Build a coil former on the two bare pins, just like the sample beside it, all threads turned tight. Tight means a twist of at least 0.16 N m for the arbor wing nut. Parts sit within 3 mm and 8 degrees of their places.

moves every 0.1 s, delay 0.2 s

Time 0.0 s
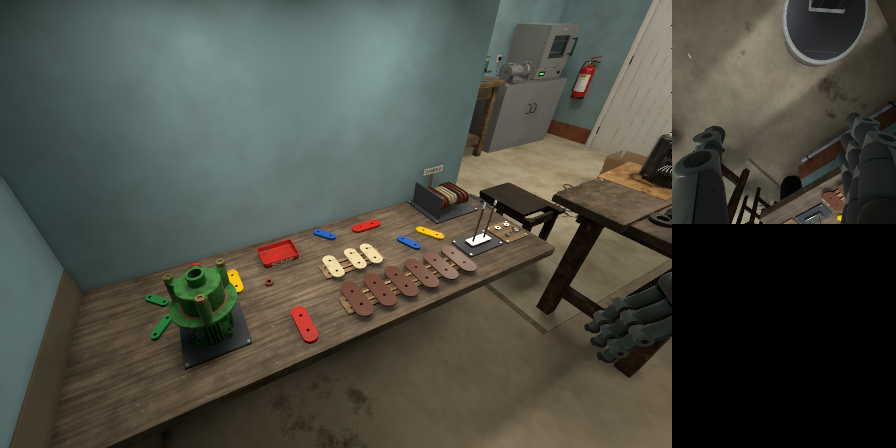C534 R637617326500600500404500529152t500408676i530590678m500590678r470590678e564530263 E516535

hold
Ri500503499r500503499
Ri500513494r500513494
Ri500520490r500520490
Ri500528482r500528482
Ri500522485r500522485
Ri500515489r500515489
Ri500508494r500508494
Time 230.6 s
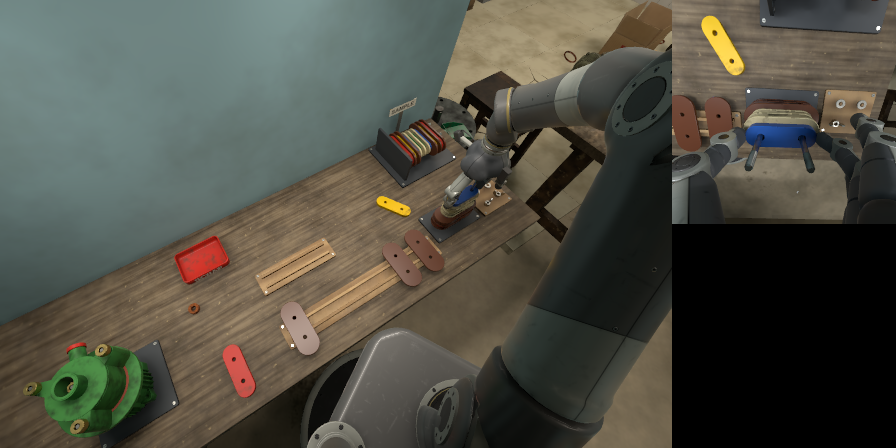C560 R589674376501600501585499552094t500437676i530595676m500554678r470597675e574543300 E529560

R498461499500499501500t500496500m500504500
R494453495499498501500t500490500i500514492m500514500r500512492
R478461484499491501500t500483500i500517491m500521500r500519488
R460474471499484500500t500477500i500517490m500526500r500520487
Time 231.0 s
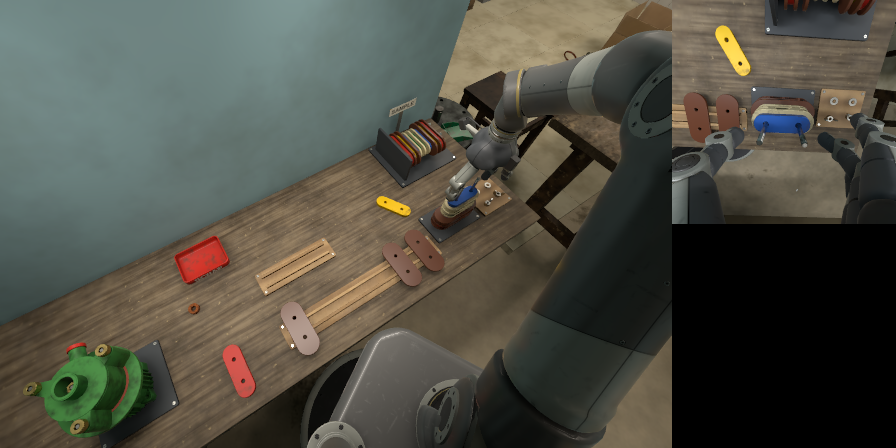C560 R589662375500600501585499553101t500433676i530595676m500558678r470599675e572539295 E529560

R451485464499480500500t500481500i500516489m500522500r500515489
R448492462499479500500t500493501i500512491r500508493
R448495461499479500500t500496500i500510492r500505495
R448495461499479501500i500506495m500501500r500505496
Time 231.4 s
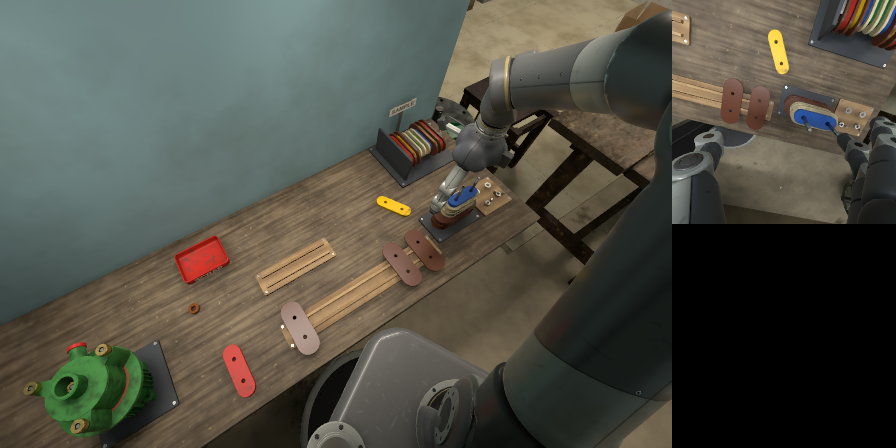C560 R574652365500600501572499569148t500412676i530614666m500584678r470619662e564529282 E529560

R448495461500479501500r500503497
R448496461500479500500
R447497461499479500500r500505496
R447499462499479501500r500503497
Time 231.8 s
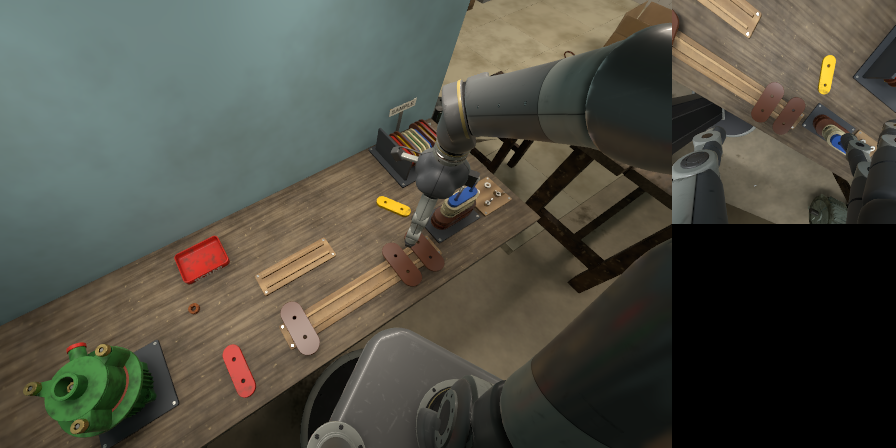C560 R548649346501600502542498591152t500408676i530624658m500589678r470620661e554522267 E529560

R449507463499480501500
R450515463499480501500r500505496
R452523465499481501500r500503497
R455530467499482501500r500506495
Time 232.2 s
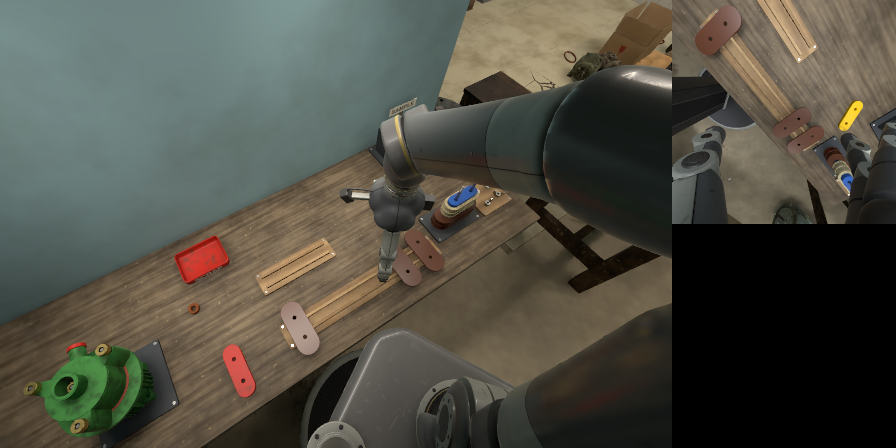C560 R524651329501600501511499599152t500408676i530625657m500590678r470619662e546519256 E529560

R457536469500483501500
R458539470500484501500
R458540469500484501500
R458539469500483501500e482516544
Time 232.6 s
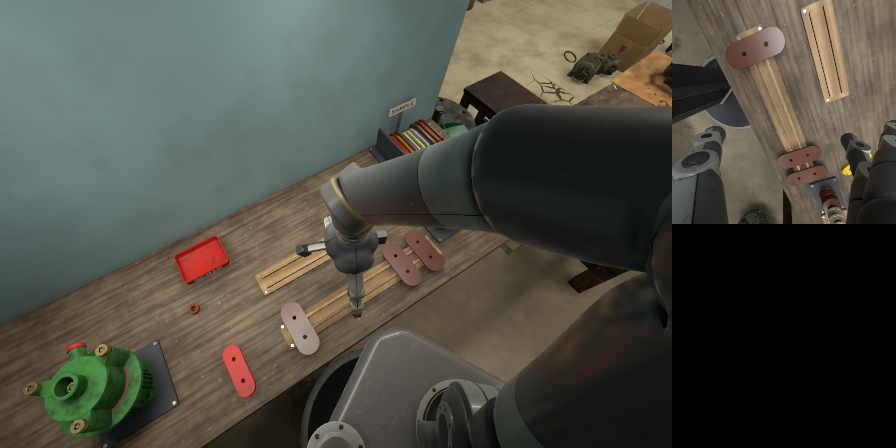C560 R507663316501600501486499599152t500408676i530625657m500590678r470622660e544520261 E529560

R460537471500484501500
R464533474500486501500
R470528478500489501500
R477522483500491501500
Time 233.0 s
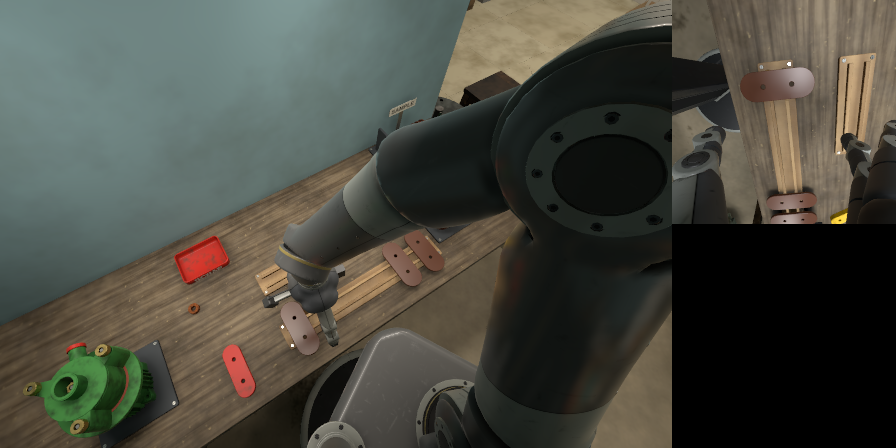C560 R488680303501600501462499592152t500408676i530625657m500590678r470624657e535527279 E529560

R484516488500493501500
R490510492500496501500
R495504496500498501500
hold
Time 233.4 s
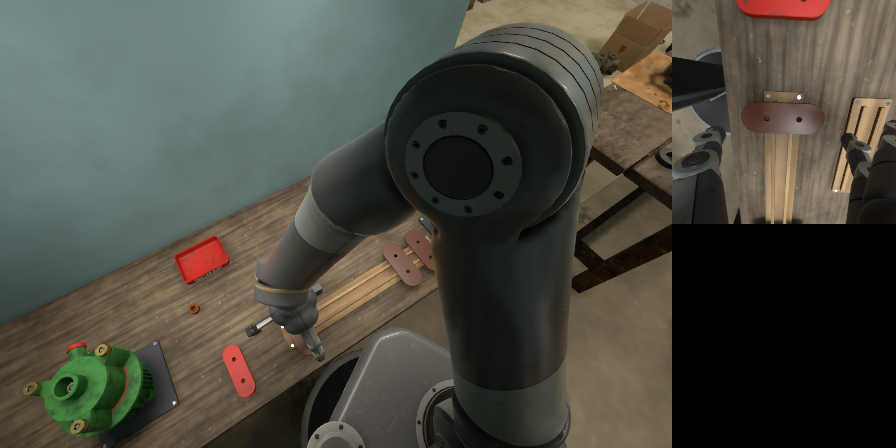C560 R477691295500600501448499585152t500408676i530625657m500590678r470624657e522533286 E529560

hold
hold
hold
R500509500
R499517500
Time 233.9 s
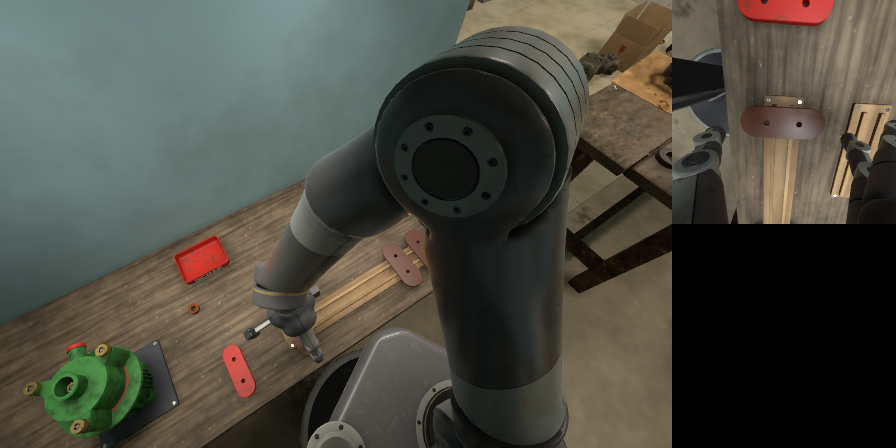C560 R476691294499600501447499585152t500408676i530625657m500590678r470624657e521534287 E529560

R498520500
R499519499
R501516499
R501512500
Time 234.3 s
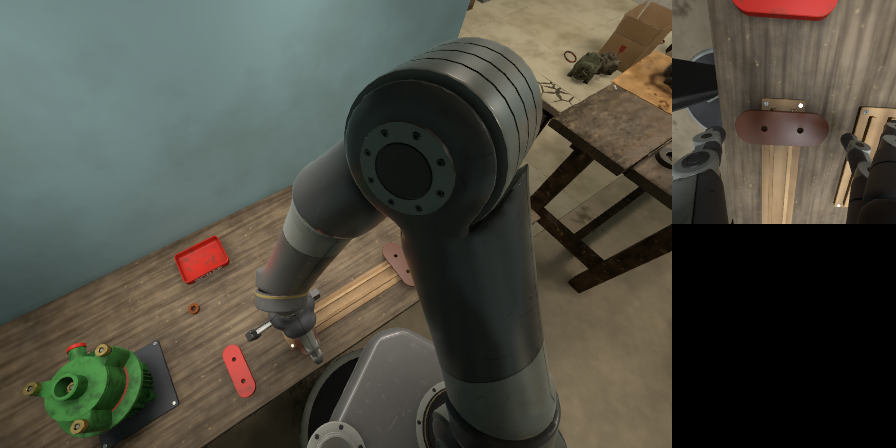C560 R476696294499600501447499585152t500408676i530625657m500590678r470624657e515538289 E529560

R500506500
R500501500
hold
hold
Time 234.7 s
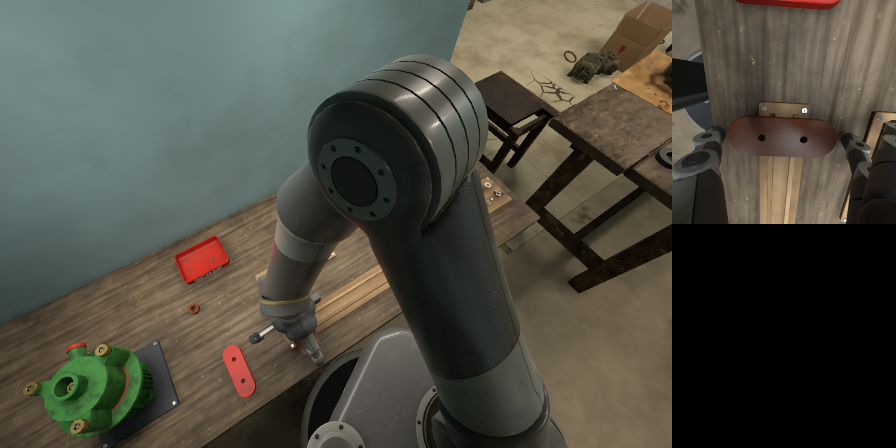C560 R476703294499600501447499585152t500408676i530625657m500590678r470624657e510541290 E529560

Rt500504500m500496500
Rt500505500m500495500
hold
Rt500504500m500496500
Rt500503500m500496500
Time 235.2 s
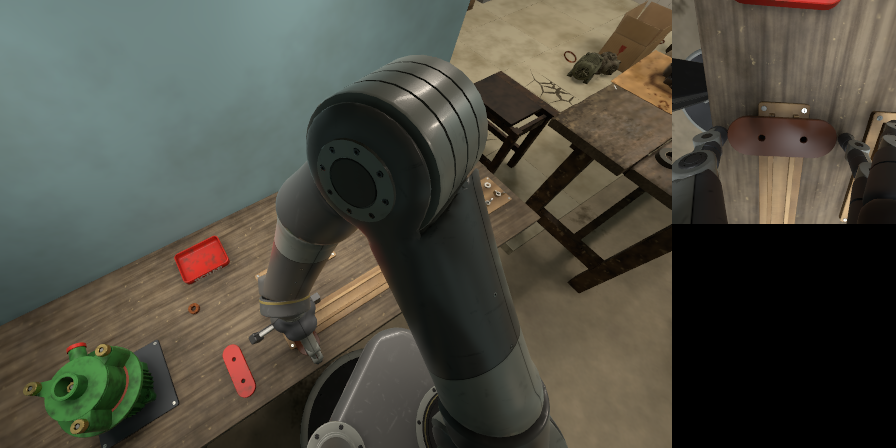C560 R476703294499600501447499585149t500412676i530625657m500585678r470624657e509541290 E529560

Rt500504500m500496500
Rt500501500m500501500
Rt500502501i500499501m500495502r500499500
Rt500505502i500496504m500489503r500496504
Rt500508503i500491507m500484504r500492507
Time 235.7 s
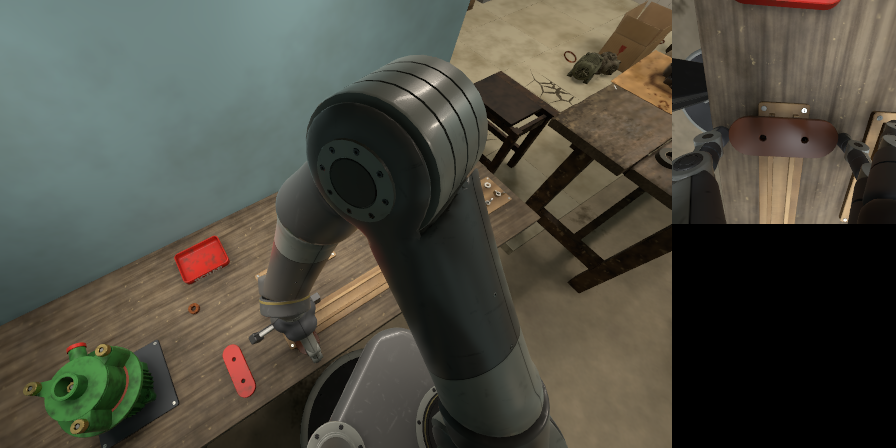C560 R476703294499600501447499585144t500415676i530625657m500582678r470624657e509541290 E529560

R500498500i500491507m500487503r500491507
R500490500t500509502i500492506m500487502r500491507
R500479500t500510502i500492506r500492506
R501471500i500492505r500494504
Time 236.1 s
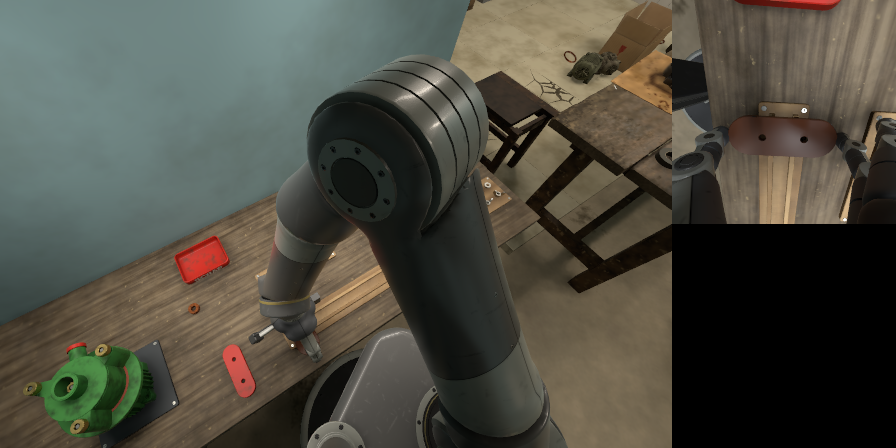C560 R476703294499600501447499585141t500415677i530617663m500580679r470617664e510541290 E529560

R501469500t500509502i500492505
R500475500i500492505m500486503
R499484500t500508502i500492505r500497502
R499492500i500492505r500496502
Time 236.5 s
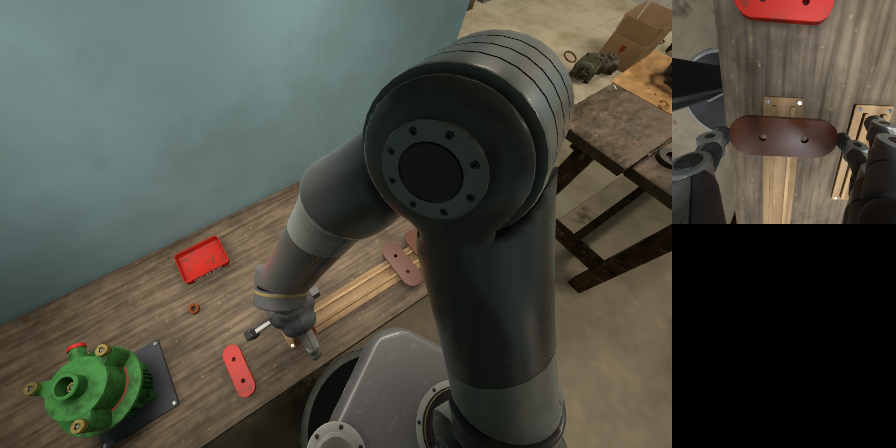C560 R476691294499600501447498585141t500417677i530608670m500581679r470608670e520534286 E529560

hold
hold
Ri500499500r500496502
R501499501500501500500i500500499r500495502
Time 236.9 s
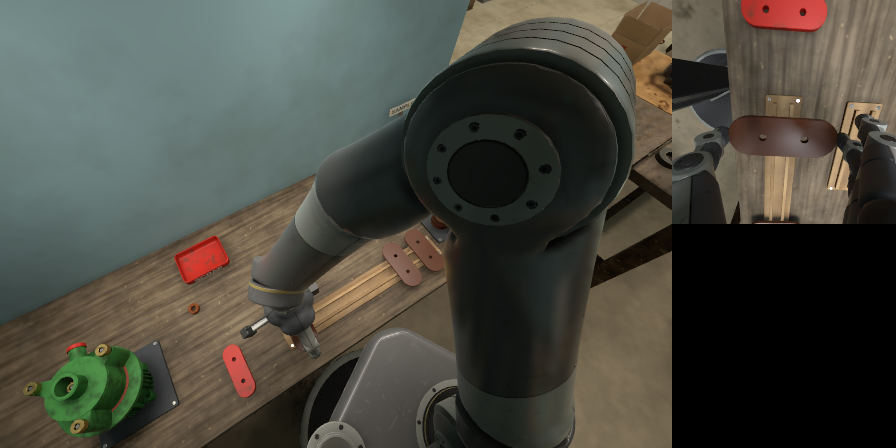C560 R476687294499600501447499585140t500416676i530599675m500580679r470604672e524532284 E529560

R507494504500503500500
R516488509500506500500i500498501r500496502
R526480516500510500500i500497501r500495502
R535474521500513500500
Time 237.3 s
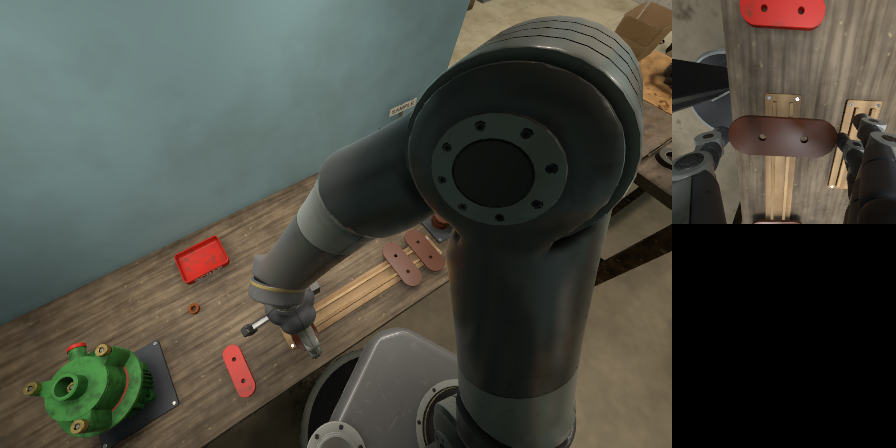C560 R477686295499600501449499586141t500416676i530598675m500580679r470599674e526531283 E529560

R540469524500515500500
R543467526500516500500e524484459
R544466527500517499500e515487456
R544466527499517499500
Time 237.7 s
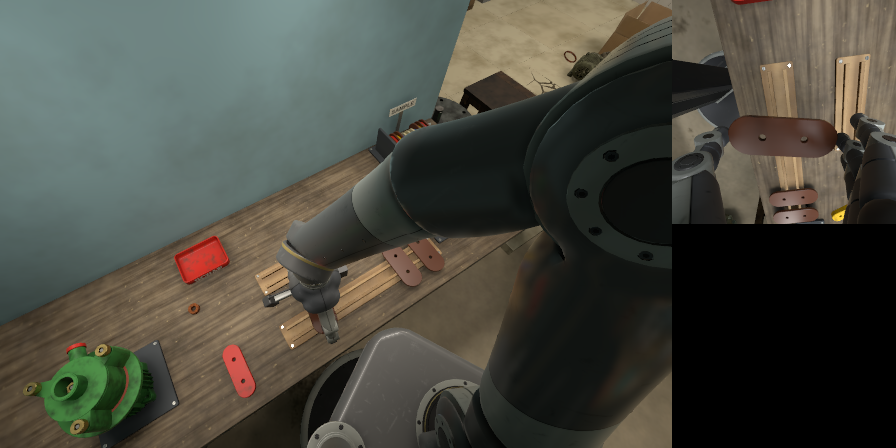C560 R491675304499600501466498594141t500416676i530595676m500580679r470594676e539524272 E529560

R544467528499517499500
R546469529500517499500
R547474530500518499500
R549480531500519499500
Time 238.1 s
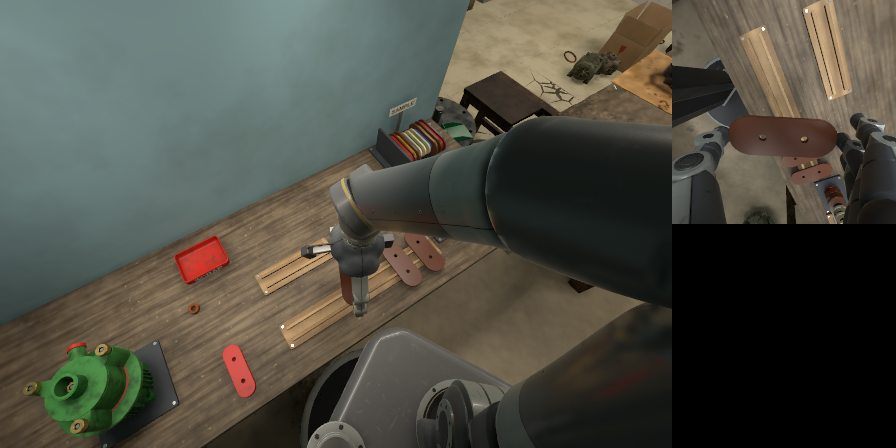C560 R511660316499600501492499600141t500416676i530595676m500580679r470594676e544519254 E529560

R552488532500520499500
R553495533500520499500
R553500533500520499500
R553503533500520499500
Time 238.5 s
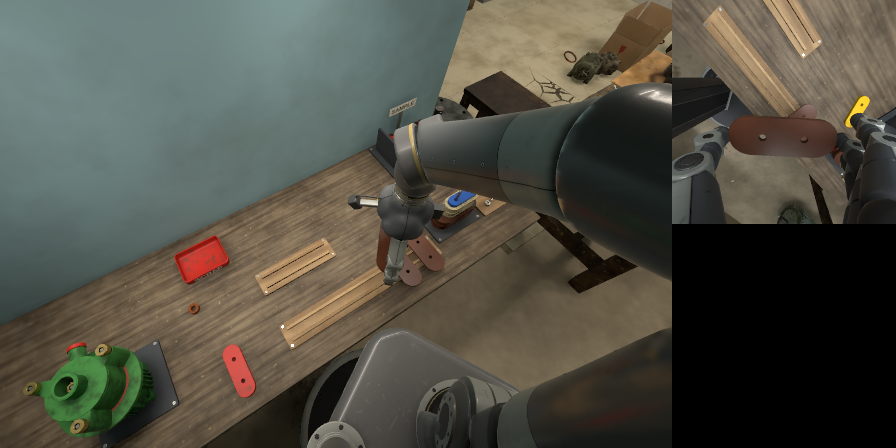C560 R530651327499600501517499598141t500416676i530595676m500580679r470594676e546519252 E529560

R553505533500520499500
R553505533501520499500
R553506533501520499500
R551506532501520498500
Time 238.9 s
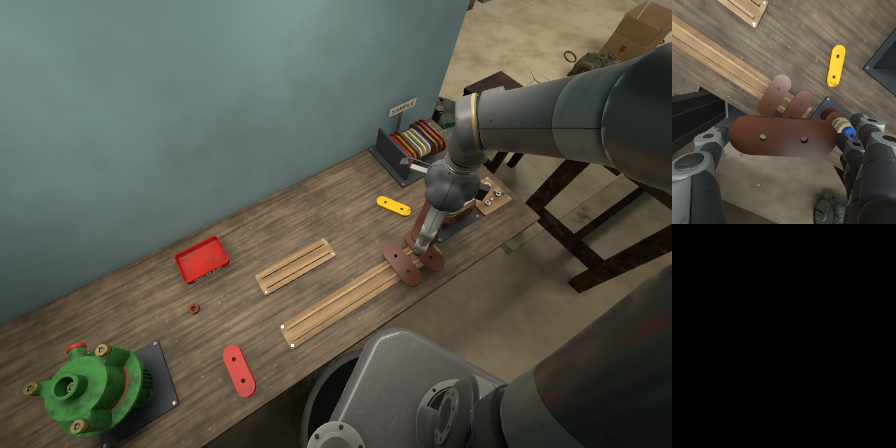C560 R557651343500600500550500586141t500416676i530595676m500580679r470594676e555522265 E529560

R548506530500518498500
R543505527500516499500
R536504523501514499500
R529503518501511499500
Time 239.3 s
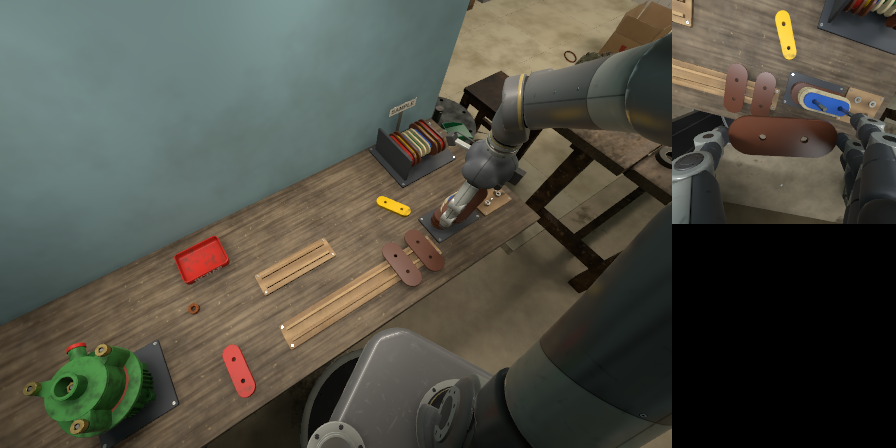C560 R577653355501600500572499570141t500416676i530595676m500580679r470594676e564527277 E529560

R519502512501507499500
R513502508501505499500
R506501504
hold
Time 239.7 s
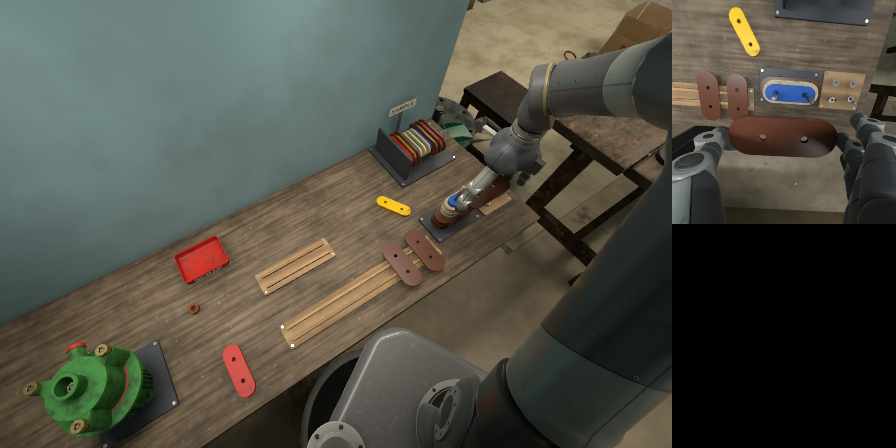C560 R593655364501600500584499554141t500416676i530595676m500580679r470594676e570532285 E529560

hold
hold
hold
hold
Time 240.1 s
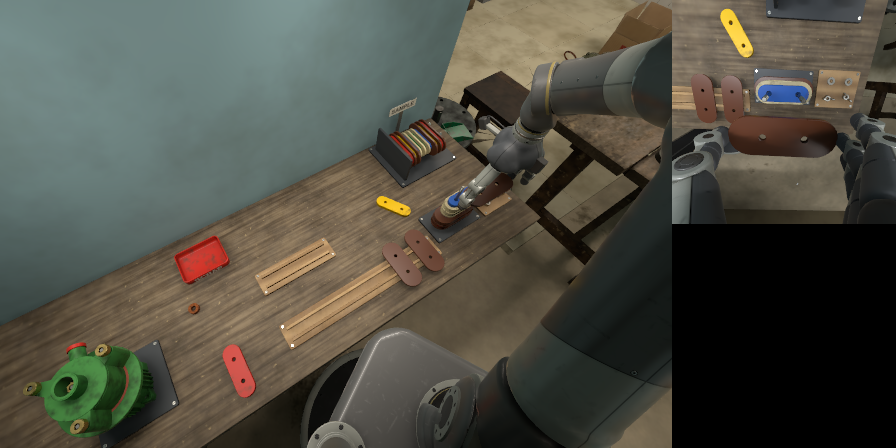C560 R595655366501600501586498552141t500416676i530595676m500580679r470594676e570532286 E529560

hold
R495501508
R490503516500499500500
R487505520
R487505520500499500500
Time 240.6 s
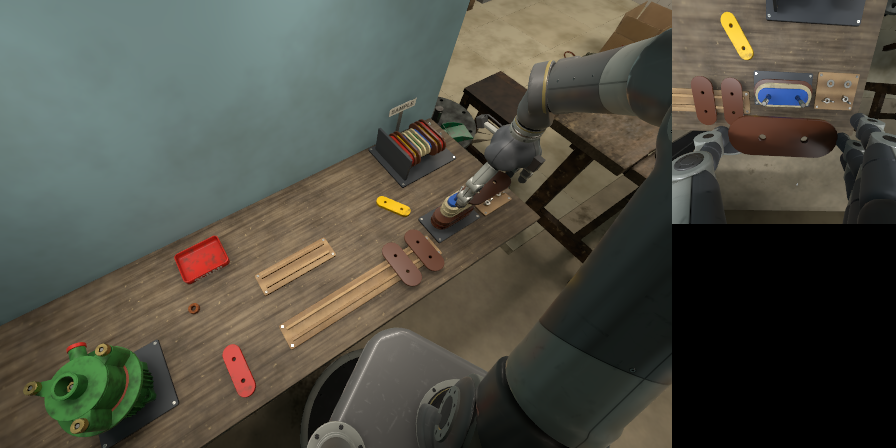C560 R593655368502600501585498552141t500416676i530595676m500580679r470594676e570533287 E529560

R491507513
R495508506
R499508502
R500507501
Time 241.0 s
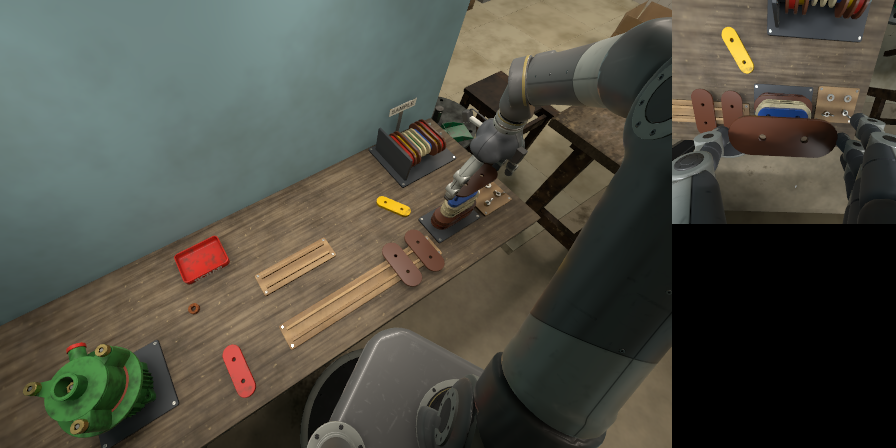C560 R589658375502600500585499553141t500416676i530595676m500580679r470594676e570537293 E529560

R500504500
hold
hold
hold
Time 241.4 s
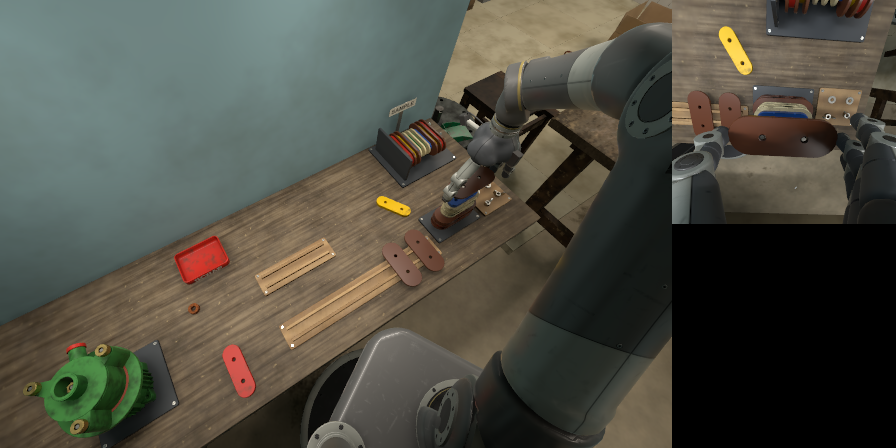C560 R589661375502600501585498553141t500416676i530595676m500580679r470594676e570538294 E529560

hold
R500509500
R500518500
R500524500
R500524500
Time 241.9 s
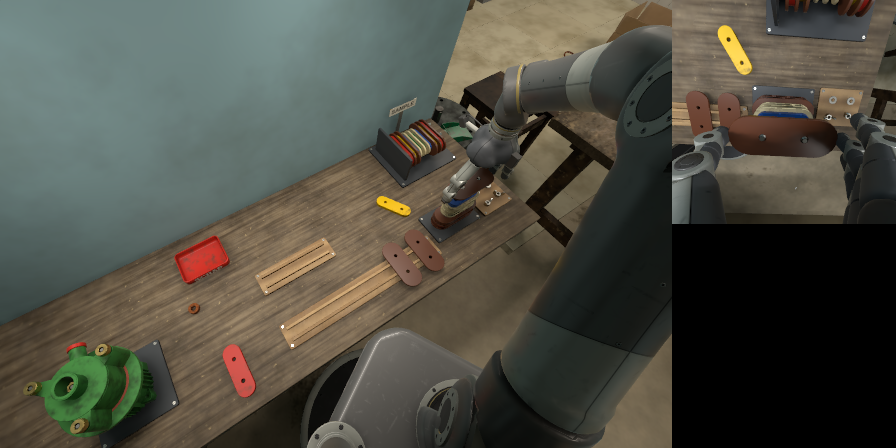C560 R589664375501600501585498553141t500416676i530595676m500580679r470594676e570538295 E529560

R500519499
R500512500
R499506500
hold
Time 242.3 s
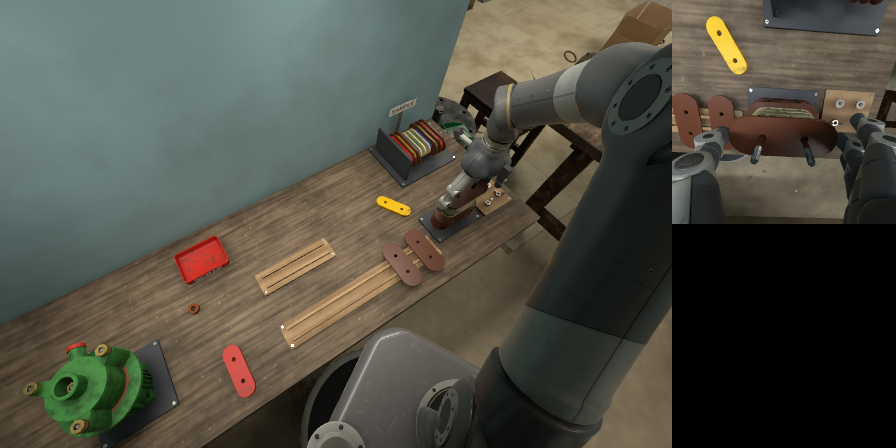C560 R589672375501600500585499553141t500416676i530595676m500580679r470594676e572542299 E529560

hold
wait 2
R500500499t500507502m500490502
Rt500502501m500497501
R500497500t500499500m500501500
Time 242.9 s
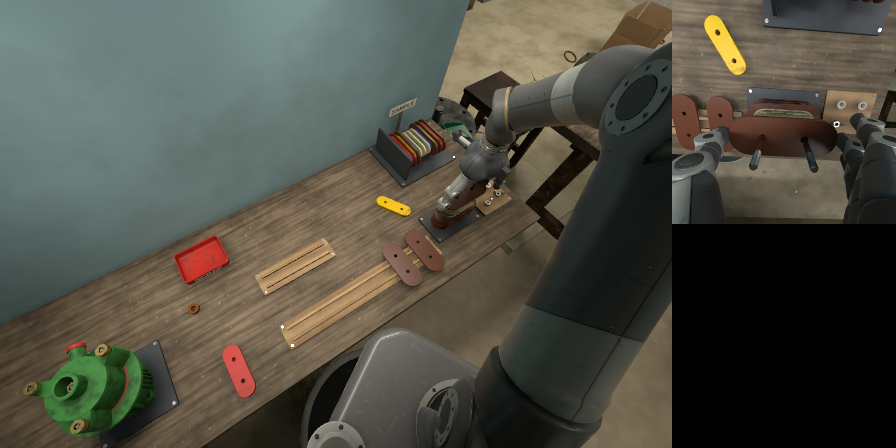C560 R589674375502600501585498553141t500416676i530595676m500580679r470594676e572543300 E529560

R501493501t500498500m500502500
R500487500t500497500m500503500
R500485499t500496500m500504500
R500490499t500495500i500514493m500506500r500514493
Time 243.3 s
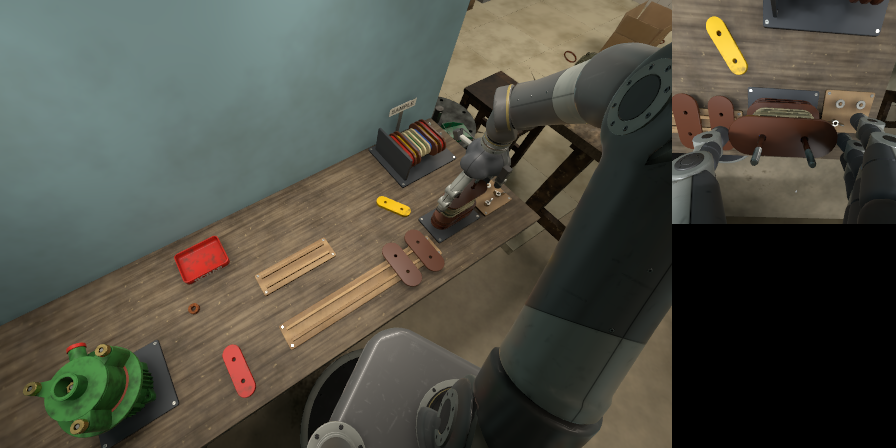C560 R589672375502600501585498553145t500414676i530595676m500582679r470594676e572542299 E529560

Ri500517491m500505500r500520489
Ri500517490r500522487
Rt500499500i500516489m500501500r500516489
R500498500t500504500i500515489m500496500r500513490
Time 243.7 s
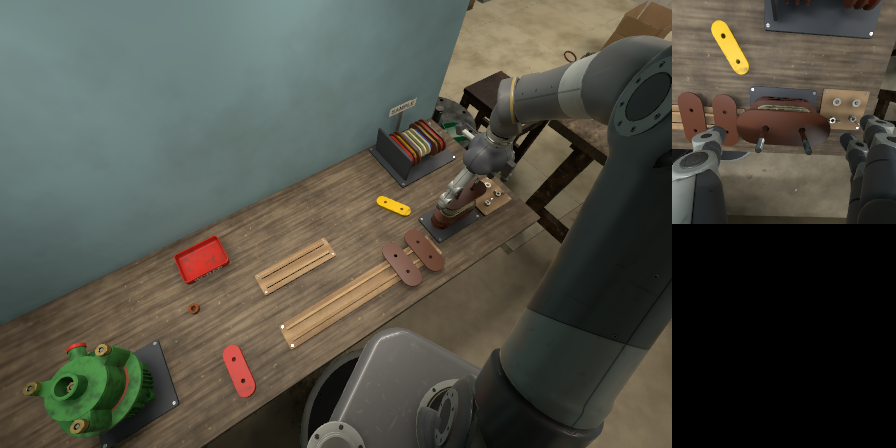C560 R589668375502600501585498553152t500409676i530608670m500589678r470608669e571540297 E529560

R500486500t500512500m500489500
R499474499500498501500m500489500
R493467495500492501500t500509499i500502498m500490499
R485467490499484501500t500507499m500497499
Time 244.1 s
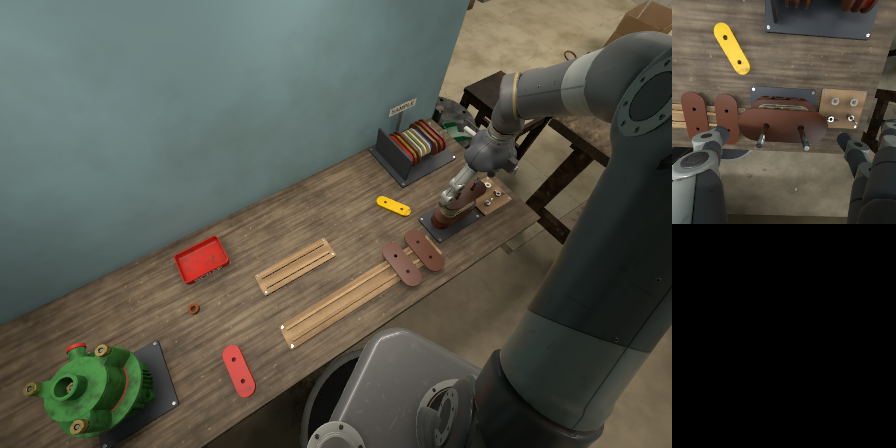C560 R589664375501600501584498554143t500415677i530623658m500582679r470624658e571539296 E529560

R476479485499475501500t500506499m500496499
R470494481499469500500t500499501m500496501
R468500479500466500500t500506502i500496504m500480502r500497502
R467500480500465500500t500502500i500501500m500498500r500500499
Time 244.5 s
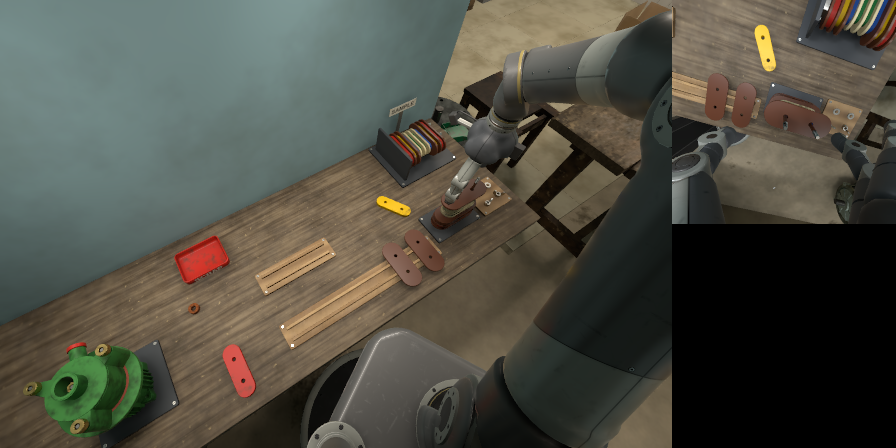C560 R580653370500600501565499576127t500424676i530624657m500575678r470625657e568533288 E529560

R469500484500465500500t500507501i500498502m500489501r500499500
R471501491499466500500t500500499i500502498m500508499r500503498
R473505500499466500500t500499499i500501499m500506499e503502503
R475511508500466501500
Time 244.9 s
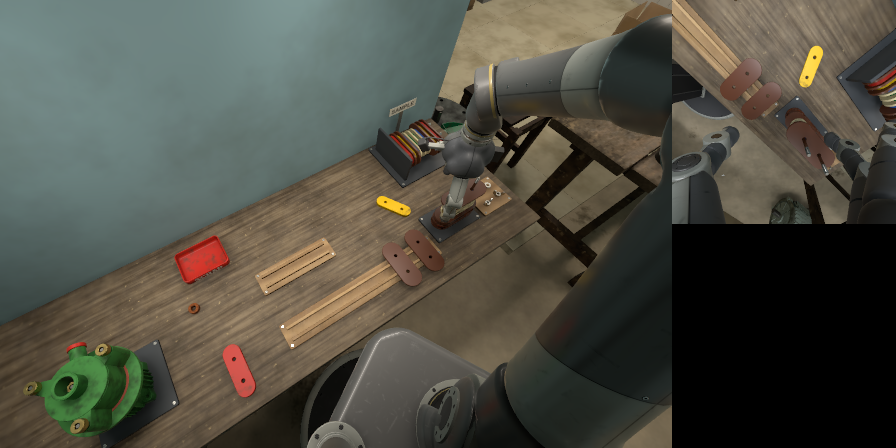C560 R568653363500600501522499598116t500427677i530624658m500566679r470623658e564529281 E529560

R478524517500466501500i500502498
R480537525500466500500
R482547529500468500500
R484549529501470500500i500503497
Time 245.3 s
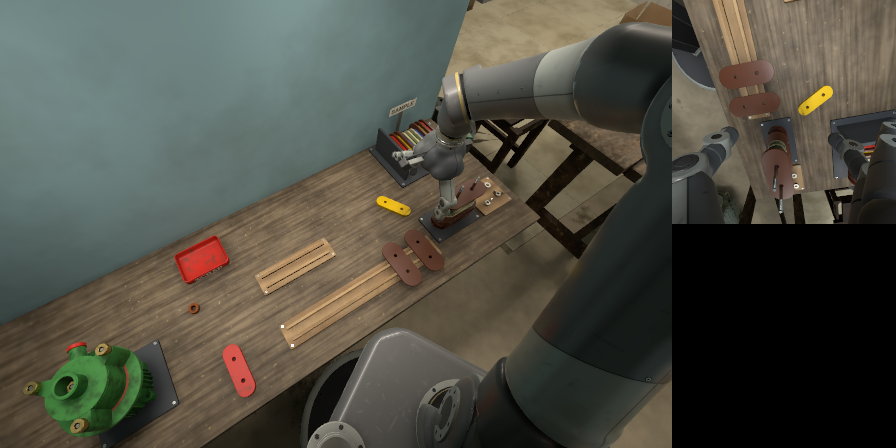C560 R557659367500600501469499595122t500426676i530623659m500571678r470625657e567532287 E529560

R486546527501473501500
R488540524501477501500
R490533520501481500500
R492527516501484500500
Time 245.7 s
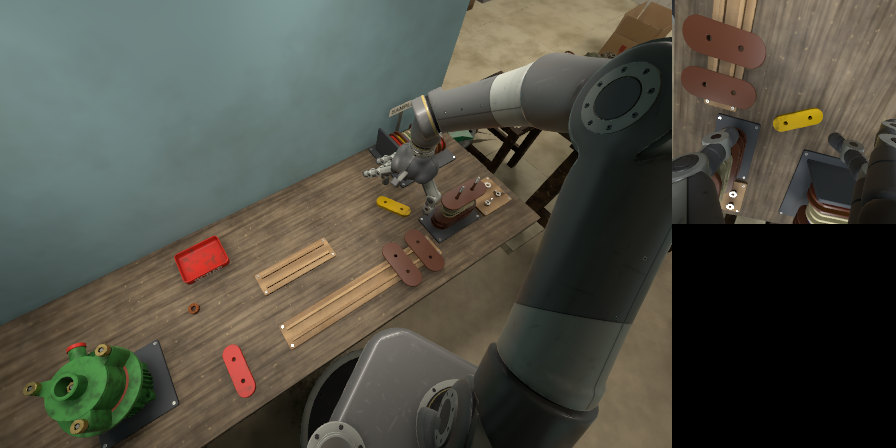C560 R549682380499600500426499567122t500426676i530623659m500572678r470625657e571548306 E529560

R494519511502489500500
R497512507502493500500
R499505503
hold
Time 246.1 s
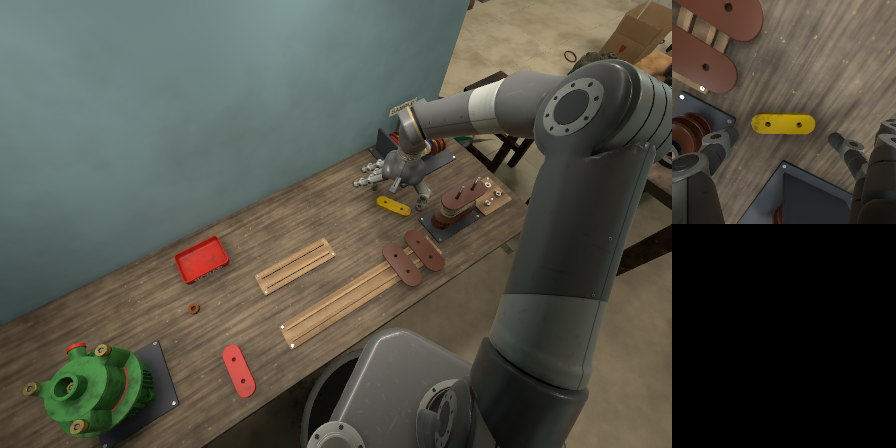C560 R545693387499600500413499549122t500426676i530623659m500572678r470625657e571559315 E529560

R500500501500500500500
R500500500
hold
hold
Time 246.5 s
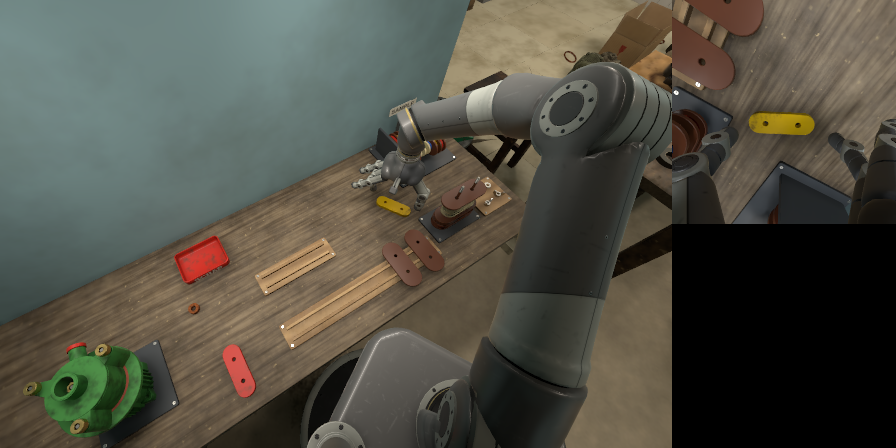C560 R545694387499600500412499548122t500426676i530623659m500572678r470625657e571560317 E529560

R500508500
R500516500
R500520500
R500519500
R500516500
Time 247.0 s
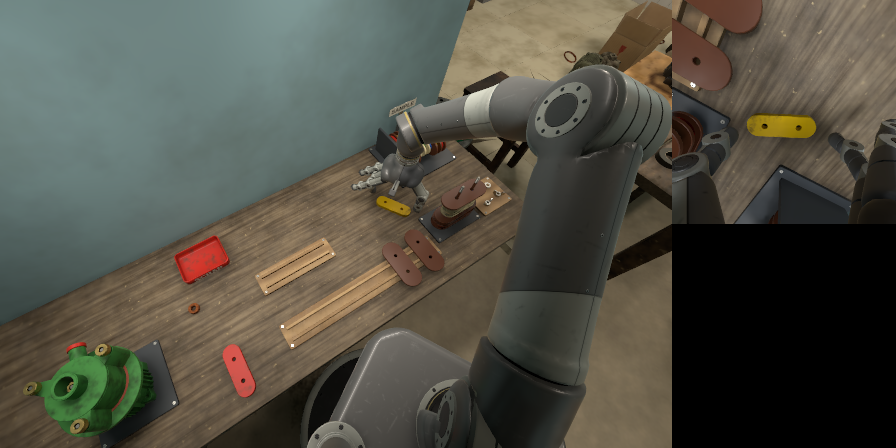C560 R545697387499600500412499548122t500426676i530623659m500572678r470625657e571562318 E529560

R501512499500500499500
R500506500
hold
hold
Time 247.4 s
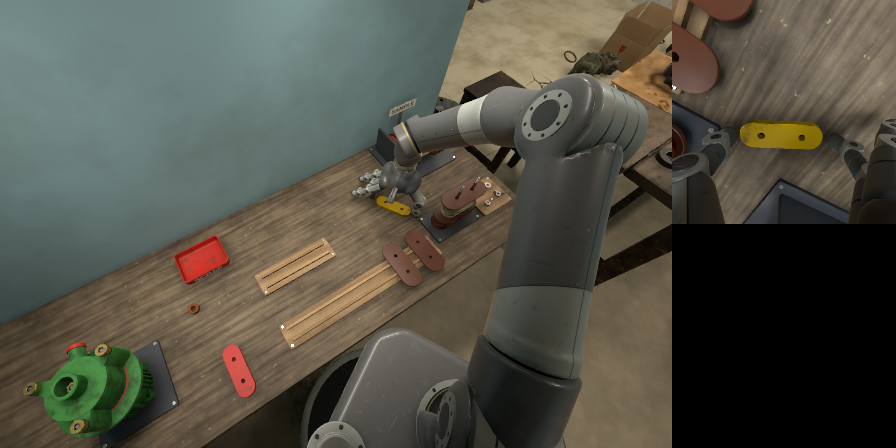C560 R545705387500600500412500548123t500426676i530623659m500572678r470625657e571566321 E529560

Rt500505500i500502498m500495500
hold
Rm500494500
Rt500504500m500494500
Rm500494500
Rt500499500m500493500
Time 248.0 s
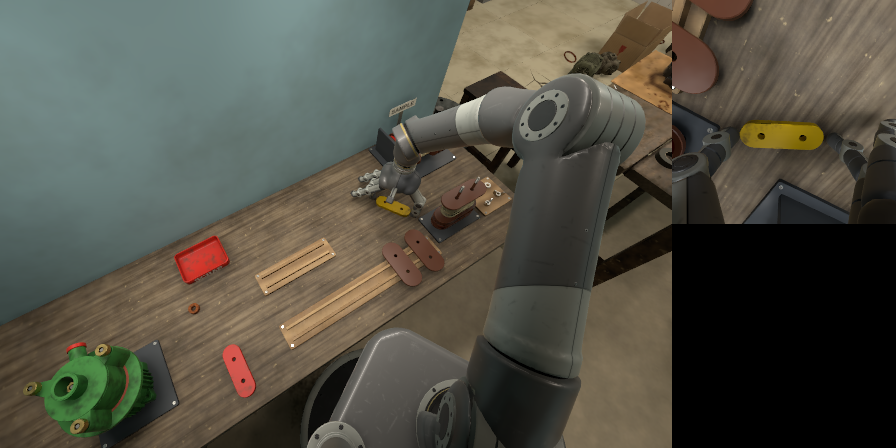C560 R545705388500600501412500548118t500428676i530622660m500569678r470625657e570566321 E529560

Rm500493501
Rm500493501
Rm500493501
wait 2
Rt500505501m500495501r500499501
Rt500508501i500501499m500490501r500497503
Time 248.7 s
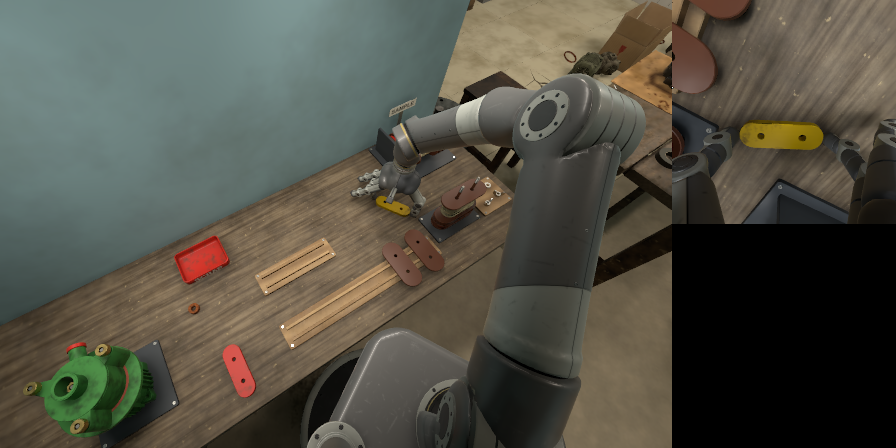C560 R545705388499600501412499548112t500427676i530622660m500563678r470625657e571566321 E529560

Rt500512501i500496503m500485501r500493506
R501496499i500492506m500484501r500491507
R501487498i500492506m500484500r500492507
R502472495500504500500i500495504r500492506
R505458488500511500500i500499501r500492506
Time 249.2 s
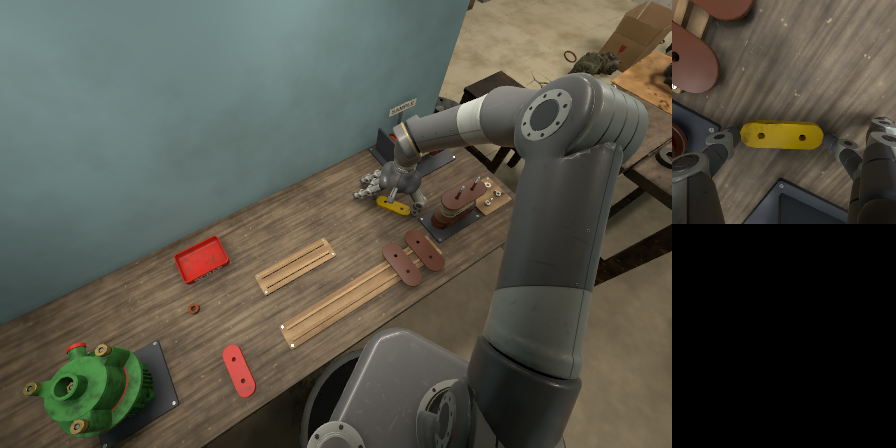C560 R545703387500600500412500548109t500430676i530613667m500562678r470617663e571566321 E529560

R510451481500518500500r500492505
R512448474499524500500i500499500r500492505e502459463
R514447471499527500500
R514446470499528501500r500493504
